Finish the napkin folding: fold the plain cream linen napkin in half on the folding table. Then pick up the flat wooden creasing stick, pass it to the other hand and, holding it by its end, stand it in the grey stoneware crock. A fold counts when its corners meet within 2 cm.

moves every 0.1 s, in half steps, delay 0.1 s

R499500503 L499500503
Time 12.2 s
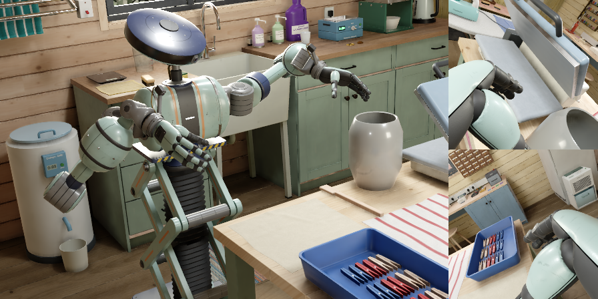C520 R480633617586551507507503400096t515488623i521606624m504606625r487607622e378666645 L595637736519550416404492474096t515512623i521394624m504394625r487393622e553633851

R499498503m500498500
Ri498500500m500481499r500489501
Ri496500500m500456485r500458494
Ri495500500m502444462r502436467
Rm502458456r503448447
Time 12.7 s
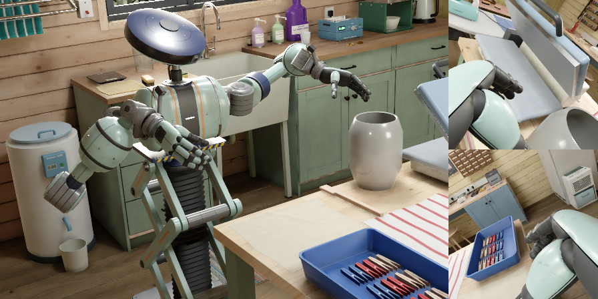C520 R480633617586551507507503400081t515488623i517606624m504562610r488564614e378666645 L595637736519551416404492474096t515512623i521394624m504394625r487393622e554633851

Ri498500500m502481468r502477457
Rr501496478
Rm500499494r500499493
Rm500500495r500500495 L498498505
Rr500501496 Lm500502500
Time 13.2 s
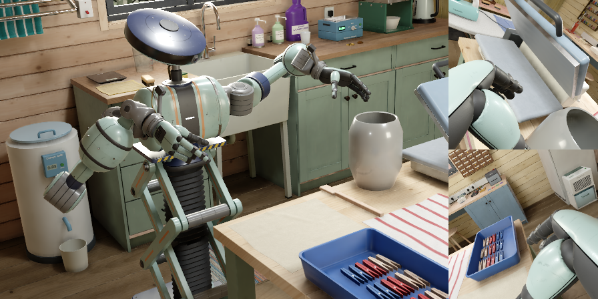C520 R480633617586551507507503400072t515488623i516605624m506543576r490539568e378666645 L595637736519551416404492474096t515512623i521394624m504394625r487393622e553633851

Li498500500m500519499r500511501
Li496500500m500544485r500542494
Li495500500m502555462r502564467
Lm502542456r503552448
Li498500500m502519468r503525455
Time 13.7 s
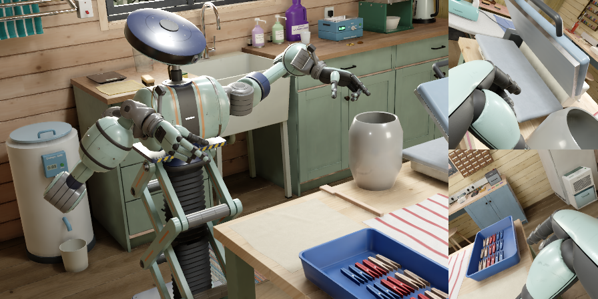C520 R480633617586551507507503400072t515488623i516605624m506543574r490540566e378666645 L595637736519551416404492474074t515512623i516395624m505452592r489457592e553633851

Lr501503475
Lm500501494r500500492
Lm500500495r500499496
R498500505t500504501i500497501 L495496498499502498500
R499504507496498502500t500507502i499493502 L489494492500508496500
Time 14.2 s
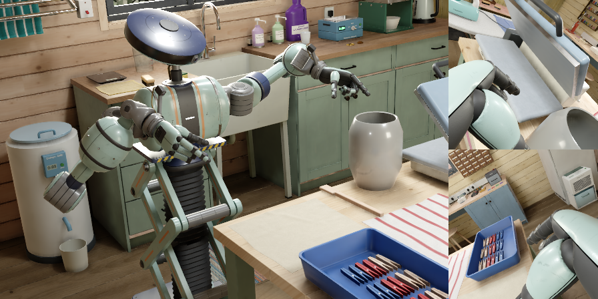C520 R480633617586551507507502400069t515490624i516604624m506543574r490540566e378666645 L594636735518550415403493475072t515512623i516395624m506457574r490460566e554633851

R501514511494494501500t500510501i500490501 L481488481503516492500
R504522516490490503500t500511501i500489501 L470484468503524489500
R504532521487486505500t500511500i500490500 L463480459503530485500
R506540524485484506500t500504500i499500500 L460478453502532483500
R507544526485482506500t500507500i500492500m500500499r500500499 L460478453503532485500
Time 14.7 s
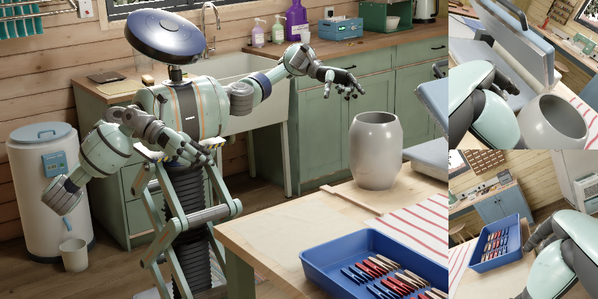C520 R482642622583555511519491402049t515503625i515592626m506543574r490540566e374670648 L585632724503552415400506500072t515512623i516395624m506457574r490460566e559634847

R508544528483482507500t500499500i500499500m501500500r500499500 L460480453503532485500
R508544528483482507500t499502500i500497500m500500501r500499500 L458486454503534485500
R508544528483480507500t500501500i500499500m500500501r500500501 L458492454502534483500
R506544529483480507500t500515499i501485499m500500498r500501498 L460502453502532483500t500496501i500503501
R507546530483482507500t500499500i500501500m500501500r500501500 L460514453503532485500t500493502i500507502
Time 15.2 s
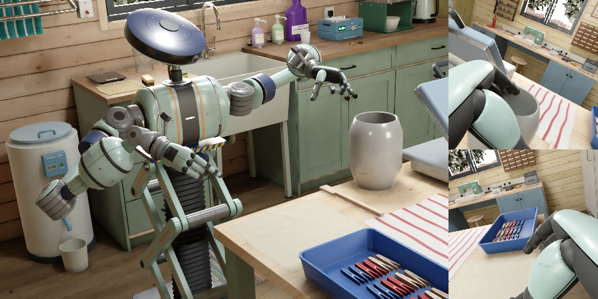C520 R484655629576563515537477410035t515512625i516580626m506543573r490540565e368675652 L573631710485556419407520532069t515510624i516396624m506457574r490460566e569636837

R509544529483482507500t500499500i500502500m500500501 L460532453503532485500t500490501i500510501
R508544528483482507500t500494500m500500501 L459548452502534483500t500489500i500511500
R508546528483482507500 L459568452503532485500t500491500i500504500
R509546529483482507500 L459588452503532485500t499497500i499504500
R509544529483482507500 L459598452502532483500t500499500i500503500
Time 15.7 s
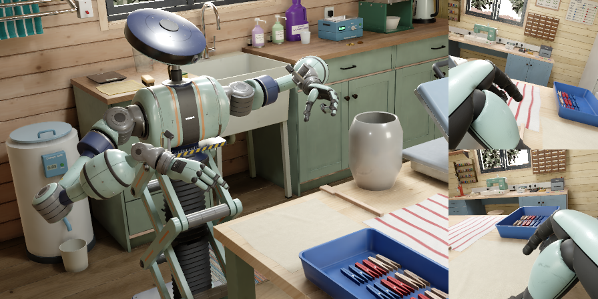C520 R487669637569570517553466422043t515507625i515586626m506544574r490541566e365679655 L561650695470563429426532560051t515498625i515408625m506457574r490460566e577640826

R508544528483482507500 L459602452503532485500t500495500i500508500m500500499r500500499
R508544528483482507500 L459602452503532485500t500499500i500501500m500500501r500501500
R508544528483482507500 L459600452503532485500m500500501
R507540526485482506500 L461590455502528486500m500500501r500500501
R506534524487486505500 L467578463502524487500
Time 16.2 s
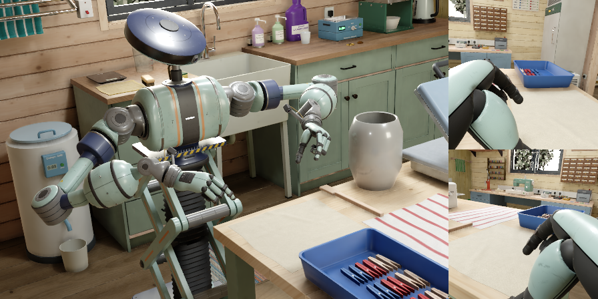C520 R489680643563576516566459437043t515507625i515586626m506544574r490541566e363681657 L551675683460570441450538578049t515497625i515410625m506457575r490460566e584653810

R503524519490490503500 L475556474502518490500e512542446
R502514512495494503500 L483536484502512495500e509526457
R501504506496496502500 L490516494
R500500504
R497498504500500500500
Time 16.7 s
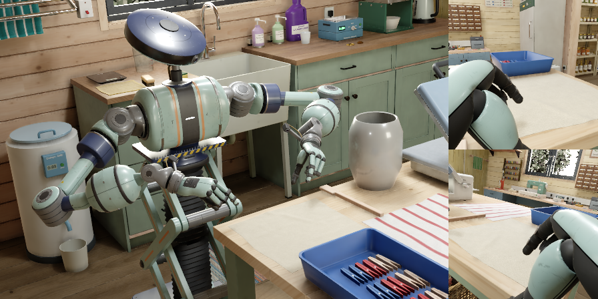C520 R489684645560578516571457444043t515507625i515586626m506544574r490541566e363682658 L547684679458573446459538583049t515497625i515410625m506457575r490460567e586658804

L499498503499500498500
hold
R499500503
hold
hold
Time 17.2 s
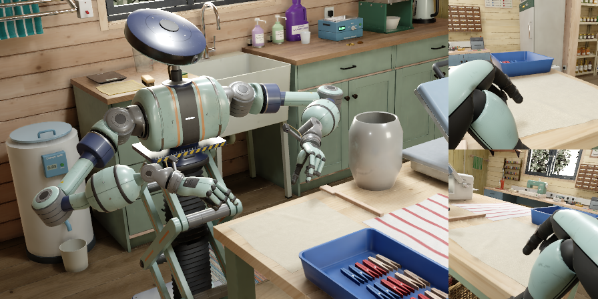C520 R489684645560578516570457443043t515507625i515586626m506544574r490541566e363682658 L548684679458573446460539583049t515497625i515410625m506457575r490460567e586658804

R498498505 L498498505
hold
hold
Rt500499500i500501500 Lt500501500
R503508496 L502510499
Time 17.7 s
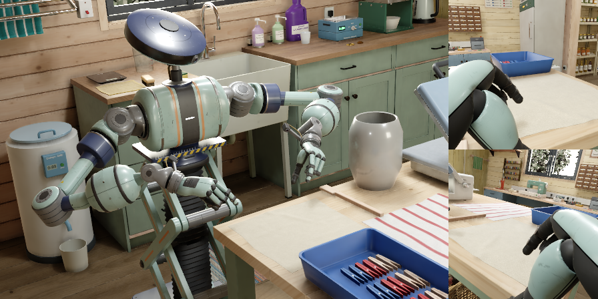C520 R489684645560578516570457443044t515506625i515586626m506544574r490541566e363682658 L548684679458573445460539583049t515498625i515410625m506457575r490460567e586658804

R507520487 L507522492498500501500t500495500i500506500m500500499r500500499
R513536477501500502500 L511538483t500500499i500501500
R517546473 L516548478497498499500t500499500i500501500
R514542479 L512546485t500500499i500498500
R506532490500500500500 L505534493t500499500m500500501
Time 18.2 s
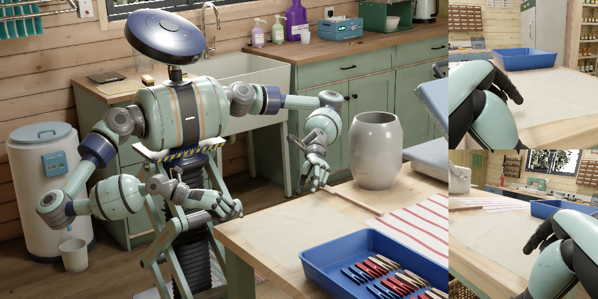C520 R493694639560579516571458443044t515506625i515587626m506544574r490541566e366686658 L551695674459572444459540582046t515496624i515412625m506457574r490460566e585664801

R501526497 L501524497
R500520500 L500520500
R500510500 L499512503
hold
L496500502
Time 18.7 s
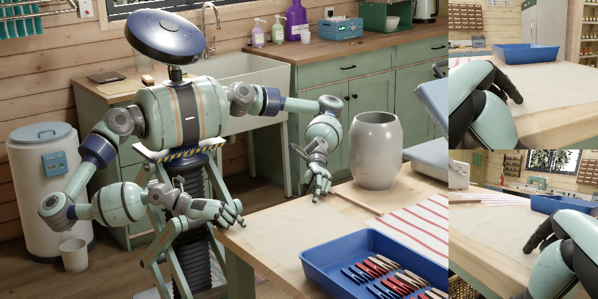C520 R493698638560579516571458443045t515506625i515588626m506544574r490541566e366688659 L552698673459572444459540582046t515495624i515412626m506457575r490460566e585667800

hold
R499502503
Ri499499499 L499502503
R499504503 L497504504
L497506504r500500501
Ri499498500
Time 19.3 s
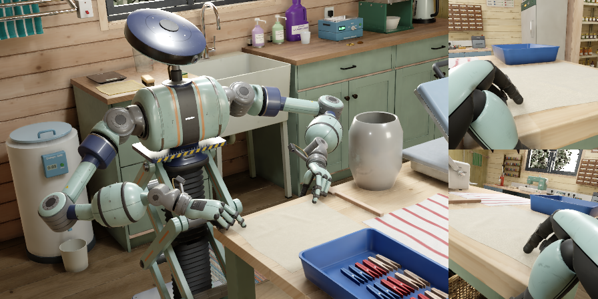C520 R493698639560578516571458443045t515506625i515589625m506544574r490541566e366688659 L552699673459572444460541582046t515495624i515412625m506457575r490459565e585667800

hold
R499504503
Ri499497501
Ri499496501
R497506506 L497506506r499501501
R494506510 L493506513
R492504515i499494500 L490506519
R491504521 L488506524
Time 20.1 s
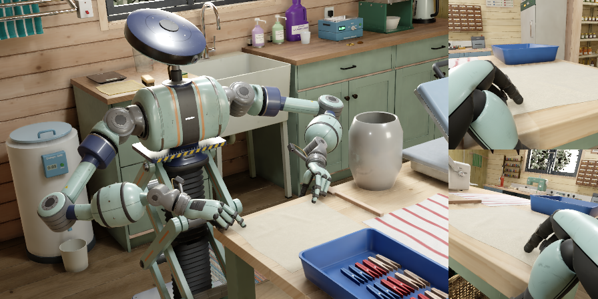C520 R493698640560578516570457443046t515506625i515591625m506544574r490541566e365688660 L551699675459572444460541582046t515495624i515412625m506457575r489459566e585667801

R487504523i500492500 L485506528
R485506524 L485506528r501502501
R486506525i500492501 L483506527
R486504525i500491501 L484504526
R487504523 L486502525
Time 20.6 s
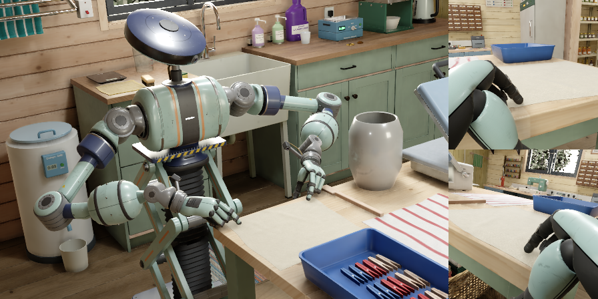C520 R489698645560578516570457443046t515506625i515590625m506544574r490541566e361688662 L547699681459572444460540582047t515495624i515411625m506457575r490461567e584665806

R489506522i500490500 L488502524r500499499
R491506518 L491504521
R493506513 L492504515
R496506509i500491500 Li499503500r500499500
hold
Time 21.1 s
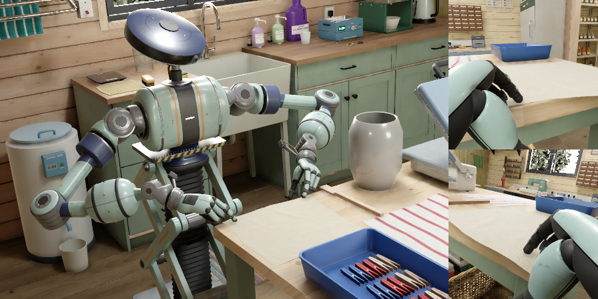C520 R487698649560578516570457443045t515506625i515588625m506544574r490541566e359688664 L544699685459572444460541582047t515495624i515409625m506457575r490460566e583664809

Li499504500
hold
L498498505500500500500t500498500
L496492509t500495500i500506500
Ri501491500 L496486509t500495500i500506500
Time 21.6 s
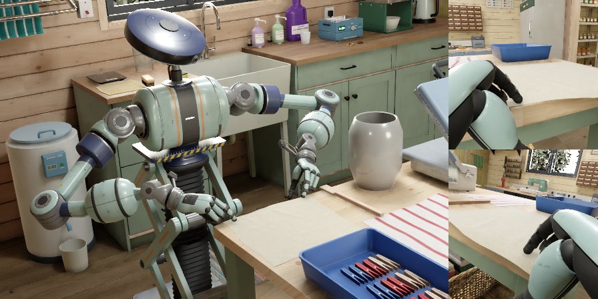C520 R487698649560578516570457443045t515506625i515588625m506544574r490541566e359688664 L544699685459572444460541582045t515494624i515412625m506457575r490460566e583664810

L500486500495498498500t500495500i500506500
L503490489492498497500t500495500i500505500
L505496484492500497500t500499500i500501500
L509498482491500496500t501492500i501508500m500500499r500500499
Ri499492500 L509500482491500496500t500500501i500501500r499500500
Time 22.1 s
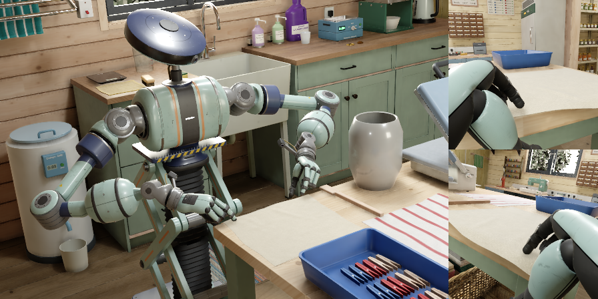C520 R487698649560578516570457443044t515506625i516587625m506544574r490541566e359688664 L545696682460570440461546580035t515488624i515419625m506457575r490460566e583667808

L509500482491498496500t500498500i500503500r500501500
L508506485494498497500t500501500i500498500r500500501
L504514491496500497500
L503514496m500500501
L502512499
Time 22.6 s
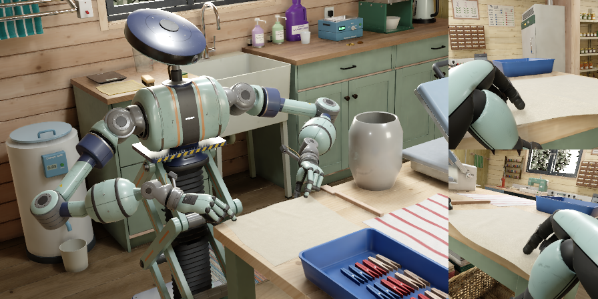C520 R487698649561578516570457443044t515506625i515587625m506544574r490541566e359688664 L547698677463567436462552577032t515486624i515421625m506457574r490460567e582672805

Lr500500499
Ri499493501 L499506503
hold
hold
Lr500501501
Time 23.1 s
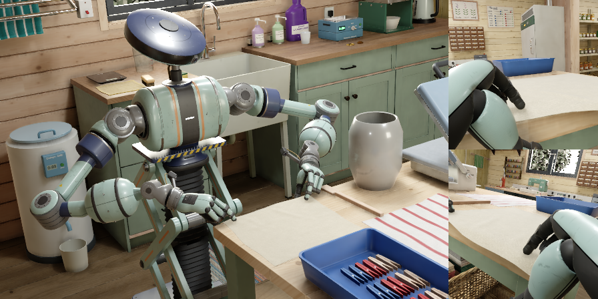C520 R487698649561578516570457443044t515506625i515587626m506544574r490541566e359688664 L547699677463568436462552577032t515486624i515421625m506457575r490459565e582673805

hold
hold
Ri500493500
hold
hold
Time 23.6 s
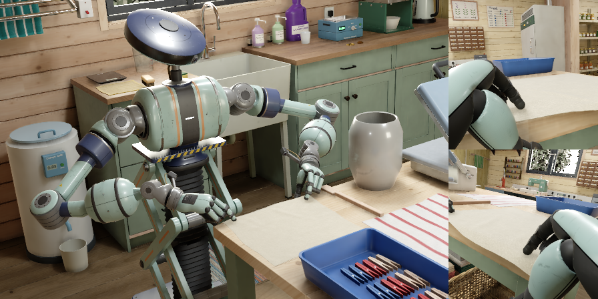C520 R487698649561578516570457443044t515506625i515587626m506544574r490541566e359688664 L547699677463568436463552577032t515486624i515421625m506457575r490460566e582673805

Ri500494500
hold
Ri500494499 Lr500501501
L498506505
L496504509
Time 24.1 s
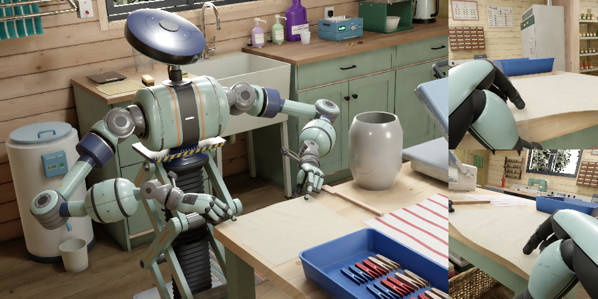C520 R487698649560578516570457443044t515506625i515587625m506544574r490541566e359688664 L547699677463568436463552577032t515486624i515421625m506457575r490460566e582673805

Ri499494500 L495504512r500500501
L494504514
L492504515
L492502515
Ri499494501 L494502514
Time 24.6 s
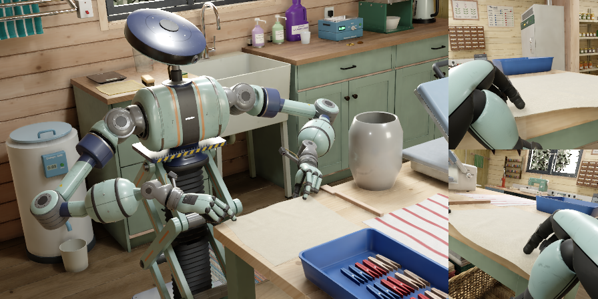C520 R487698649560578516570457443044t515506625i515587625m506544574r490541566e359688664 L546699680463567436462552577032t515486624i515420625m506457575r490460567e581672808

L494504514
L495504512r500500499
L496504509
hold
hold
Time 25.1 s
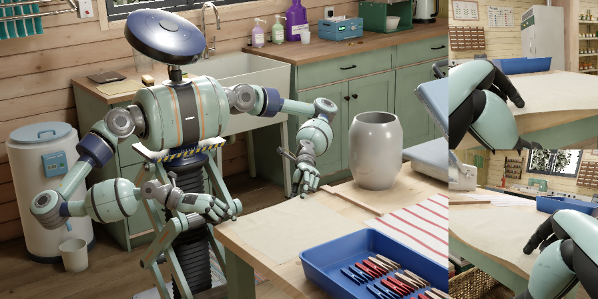C520 R487698649561578516570457443044t515506625i515587626m506544574r490541566e359688664 L544700682463567436462552577033t515486624i515419625m506457575r490460566e581672809

L500502504i500503500
hold
Ri500496500
R498504501i500498500 L500500504t500497500m500500499
R498502501501500502500t500505500i501494500m500500498r500500498 L500498504t500493500i500507500m500500497r500499498
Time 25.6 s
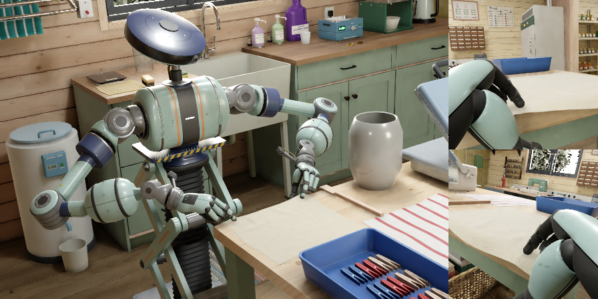C520 R487698649560578516570457443044t515506625i515587625m506544574r490541566e359688664 L544700682463567436462552577033t515485624i515419625m506457575r490460566e581672809

R501506502498500496500t500510500i500489500m500500497r500500497 L501498502495498498500t500491499i500509499r500500497
R501510502493500490500t500507500i500491500m500500497 L500500500488498495500t500492499i500509499m500500497r500500497
R501510502490500489500t500509499i500488499m500500497r500500497 L500504500486500494500t500493499i500508499m500500497r500500497
R503510501490500489500t500504499i500490499m500500497r500500497 L503504501486500494500t500503501i500499501m500500503r500500503
R503508501489500488500t500507499i500486499m500500497 L503504501487498493500t500499500i500503500m500500503r500500503
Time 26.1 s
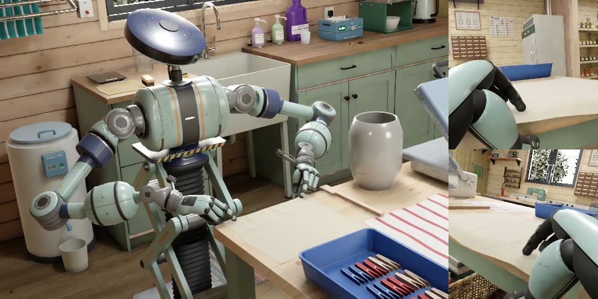C520 R488699648567573510566447447031t515517624i515583625m506544570r490541562e358691667 L545699681466562430465561571019t515475624i515427625m506457571r490460562e578679811

R503508501489500488500t500503500i500490500m500500497r500500497 L502504499488498495500t500502500i500500501r500500504
R503508501492500489500t500503500i500490500m500500497r500501497 L502502499488500495500t500496499i500505499r500499500
R503508501492500489500t500502500i500490500r500501498 L503504501487500493500t500493499i500508499m500500497r500500497
R504508500490500489500t500503500i500490499 L503502501486500494500t501491499i501511498r500500497
R504508500490500489500t500503500i500490499 L503502501486500494500t500495499i500507499m500500497r500500497
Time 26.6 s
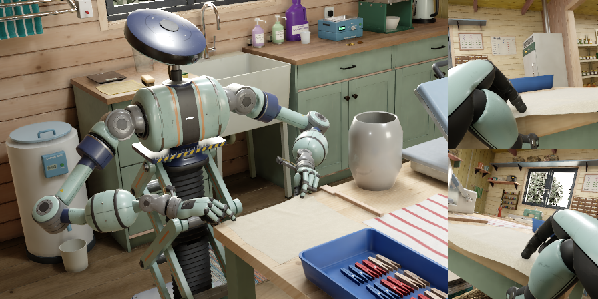C520 R489699647575566504559435453024t515521624i515577625m506544566r490542558e357697672 L545700680469556423468570564015t515472623i515429625m506457572r490460564e570691813

R504510500489500488500t500504500i501491499e516528514 L503504501487498493500t500498500m500500497r500500497
R504508498489500488500i501491499e519530515 L503504501488498495500t500499500i500505499m500500497
R504508500492500489500t500503499i501491499 L502504499488500495500t500499500m500500497r500499497
R506508499492500489500t500503499i500491499 L502504499487500493500t500498500m500499498
R505506497489502488500r500500501 L502504499486500494500
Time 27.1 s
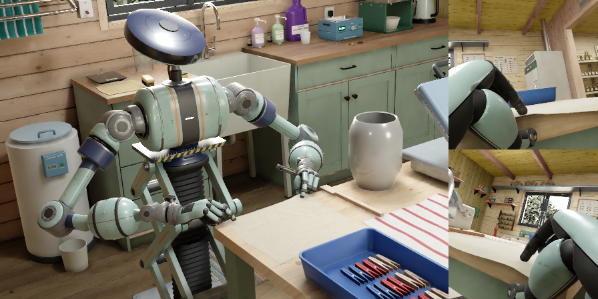C520 R490699646583556498550424460017t515526623i516572625m506544566r490542558e359704678 L546699679472548417473579555008t516468623i516433624m506457567r490459560e559703814

R504506498489502488500 L502504499486500494500i500504500
R504506498490500489500t500501500i500493499 L504502498487498493500t500499500
R504506498490500489500t500501500 L504502498488498495500t500498500i500505499m500500499
R504502498t500502500 L502502499491500496500t500496499i501507498r500499499
R504500498501500502500t500503500i501493499 L500500500494500497500t499497500i500506499m500500498
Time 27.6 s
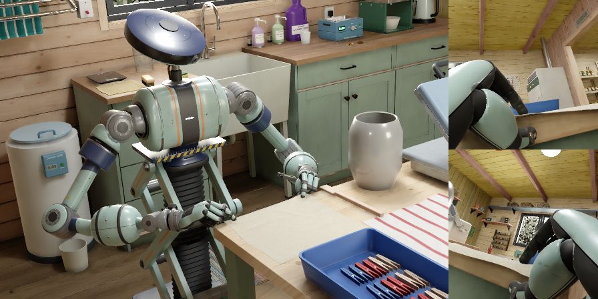C520 R491699646589545493541415467013t515528623i515568625m506544566r490542559e361707681 L546699678475539411477587544007t516467623i516434625m506456566r490458559e546715813

R504496498507500510500t500504500i501492499m500501499r500500499 L501498497500500500500m501500500
R502494499512500514500t500505499i501491498r500501498 L501496497506500503500t499496499i500506499
R500498500510500511500t500506499i501490498m500501498 L501496497506500503500t500493498i501508498m500499500
Rt500505499r500501498 Lt500494499i501506499r500500499
Rt500500501i500494499 Lt499496499i500504499m499500500r500501500
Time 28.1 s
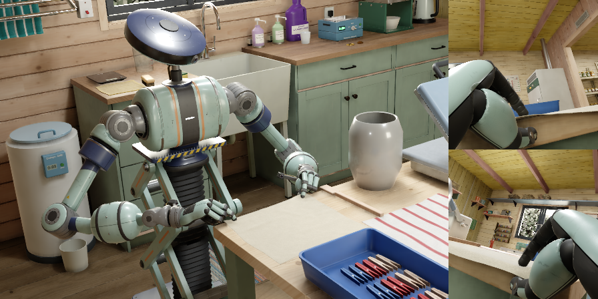C520 R492698645585552496547420463005t516534622i516564624m506545564r490543557e361705678 L546699678475540412477586546005t517466623i516437624m507455565r490458558e550712813

R499502503t500498501m500500501r500500501 Lm500501501r500501501
Rt500499500m500499502r500499502 Lt499496499i500505499m500501502
Ri501493499
Rt500501500m500500502r500499502 Lr500500501
R499498503 L500496500
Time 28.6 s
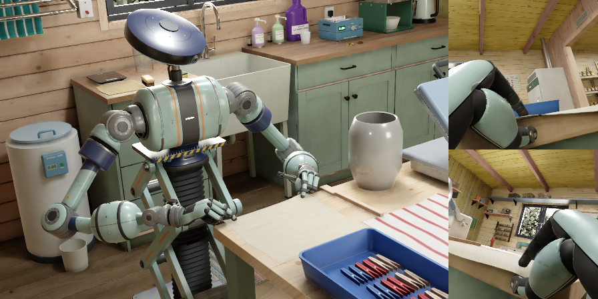C520 R492698645585552496547420463004t516534622i516563625m506544566r490542558e361705678 L546699678475540412477586546005t516466624i516437625m506456566r490459559e550712813

R497496504 L500494500t499495499
R497492504t500502500i501493499 L498492501
R497492504t500503499i501493498r500500499 L499490503
R497494504t500505499i501492498m500500499r500501498 L499492503i500503499
Rt500506499i500493498m500500498 Lt499496499i500502500
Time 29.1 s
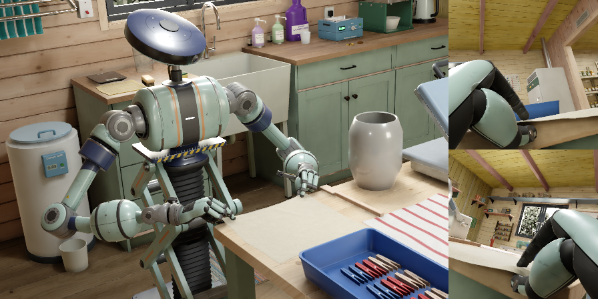C520 R492696645585552496547420462000t516536622i517557624m506544566r490542559e360705678 L546697678475540412476586546001t517465624i516441624m506456567r490458559e551711813

Rm500500497r500501498
Ri500495498 Li500501500
Rt500504499i501494498
R499498503m500501499r500500499
Rt500499500i500498500
Rt501500500i500497500m500500502r500500501
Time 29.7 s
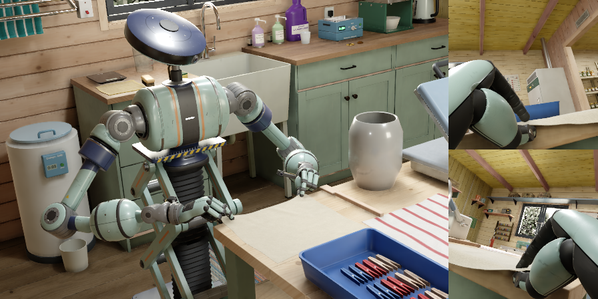C520 R492696646585552496547420462000t515539622i517554624m507545563r490543556e360704678 L546697678475540412476586546000t516464624i516443624m506456567r490458559e551711813

Rt500502499i500496499
Rt501504499i501495498m500499501 L499498503
L498498505t499495499i500502500
R498498505t500504499i501494498 L498498505
R498494505499500498500t500505499i501493498m500500499r500500499 L498494505
R497492506m500501499 L498492505t499497499i500502499
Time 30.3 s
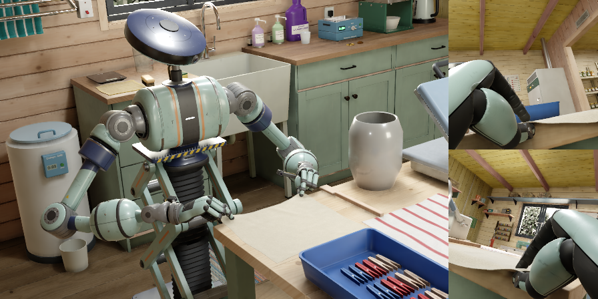C520 R491695646585552496547420462000t516540623i517553624m507544564r490543557e360705678 L546697679475540412476586546000t516460623i516444624m506456567r490458559e551711814

R497488506t500506498 L497490506t500497499
R497484506i501493498 L497486506m500500499r500500499
R497474504m500500499 L497476506t500500501i500500501
R499468503t500507498 L497468504
R500468504i501493497 L499468503m500500501
